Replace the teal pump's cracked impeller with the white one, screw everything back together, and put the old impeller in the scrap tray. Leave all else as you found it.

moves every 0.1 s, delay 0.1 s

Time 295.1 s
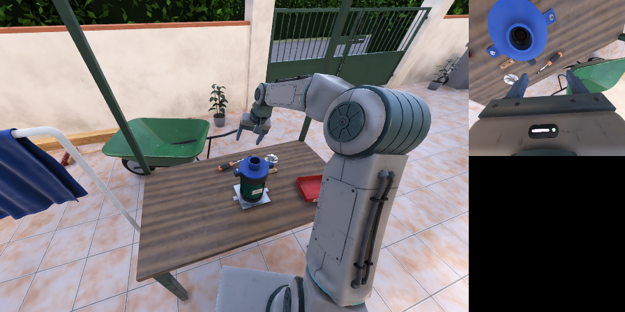C543 R515613395476595520405473513078e550533303 E507542

R514503481492551525500
R512504481490550527500
R510505482488549529500
R509506482486547530500
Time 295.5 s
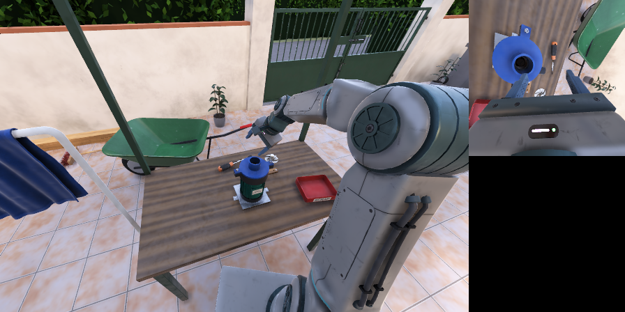C543 R521614387462587533453452574078e551527289 E507542

R507508483484545532500
R505510485484543533500
R502513487483539532500
R500514490484534529500
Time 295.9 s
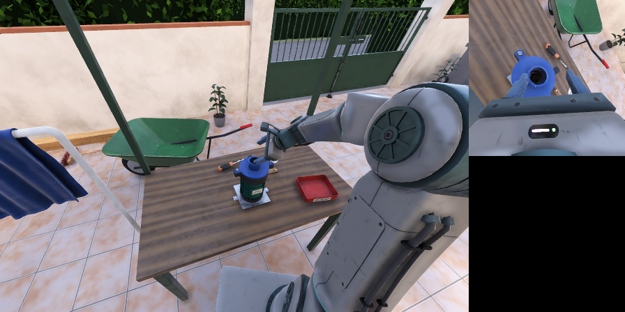C543 R524617381450575543528467590078e551525282 E507542

R498513495486526524500
R497512499490519519500
R496514502494511512500e512505511
R495516504497505505500e513506514
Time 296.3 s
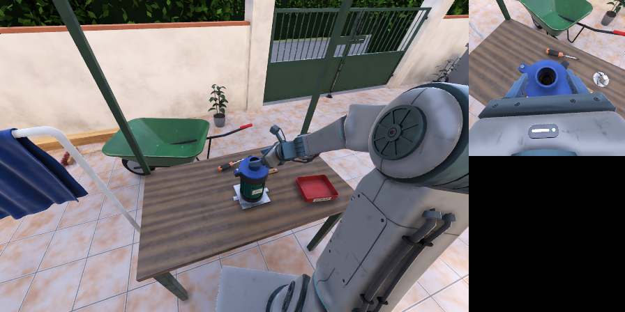C543 R523623379444566549564497577078e553525283 E507542

R495517506e511507515
R493517506500500500500e508507516
R494516505
R496514504
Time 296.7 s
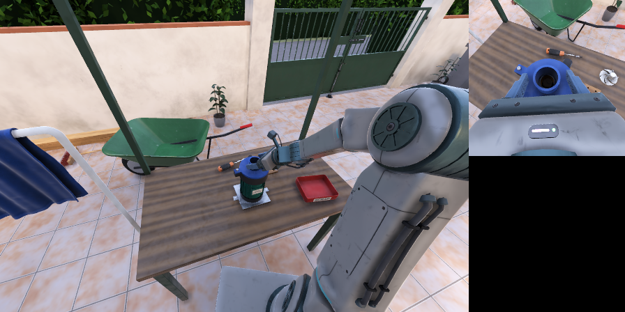C543 R520630381443566549566500575078e558528289 E507542

R497508502
R499503500
hold
hold
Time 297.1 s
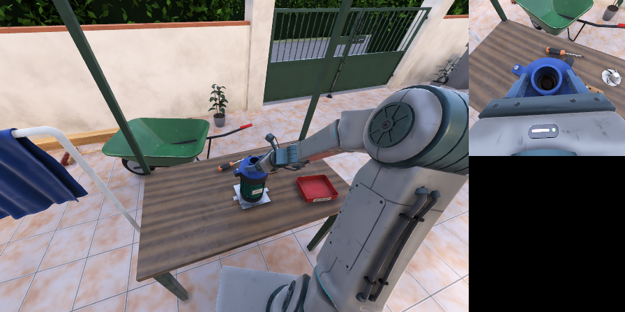C543 R519633382443566549566500575078e560529293 E507542

hold
hold
R500500500500500500460
R500500500500500500460
R500500500500500500460
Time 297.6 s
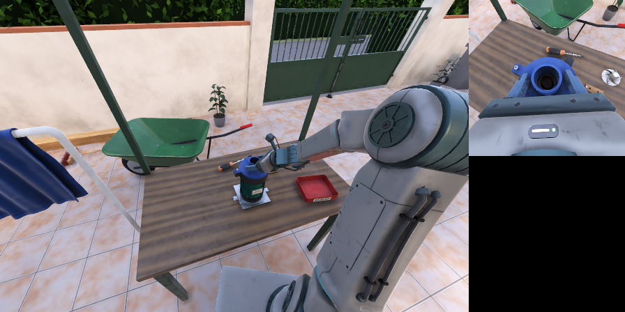C543 R519633382443566549566500575058e559529293 E507542

R500500500500500500490
R500500500500500500490
R500500500500500500490
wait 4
R500497500
R500495501
R500494501
